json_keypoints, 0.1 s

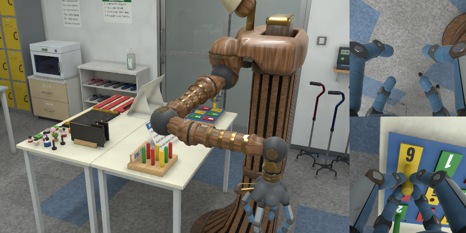R 428 -806 881, 1 0 -100, 57 82 0, 15, tips 0 -18 179, 17 1 178, 0 17 179, -18 0 179. L -225 736 997, 0 0 -100, 97 -23 0, 80, tips 0 49 179, 49 0 179, 0 -50 179, -50 0 179. Base. Camera -312 1719 1755, 37 -85 -37, -92 -40 1
{"right": {"points": [427.2, -805.4, 1000.7, 418.1, -820.2, 880.6, 438.1, -791.2, 880.7], "thumb": [0.0, -18.2, 178.7], "index": [17.3, 0.5, 178.3], "middle": [-0.2, 16.6, 178.7], "ring": [-17.6, -0.1, 178.7]}, "left": {"points": [-224.6, 735.9, 1116.7, -176.5, 725.1, 996.5, -273.6, 747.6, 997.0], "thumb": [0.0, 49.5, 179.0], "index": [49.1, 0.0, 178.8], "middle": [0.0, -49.7, 178.9], "ring": [-49.7, 0.0, 178.9]}, "base": [0.0, 0.0, 0.000]}

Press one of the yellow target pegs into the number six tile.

{"right": {"points": [427.1, -805.7, 1000.1, 418.9, -819.4, 880.1, 437.2, -792.8, 880.1], "thumb": [0.0, -18.3, 178.8], "index": [17.4, 0.5, 178.4], "middle": [-0.2, 16.7, 178.8], "ring": [-17.7, -0.1, 178.8]}, "left": {"points": [-224.7, 736.1, 1116.4, -176.6, 725.1, 996.3, -273.6, 747.6, 996.6], "thumb": [0.0, 49.3, 179.6], "index": [49.5, 0.0, 178.9], "middle": [0.0, -49.4, 178.9], "ring": [-49.4, 0.0, 178.9]}, "base": [0.0, 0.1, 0.000]}
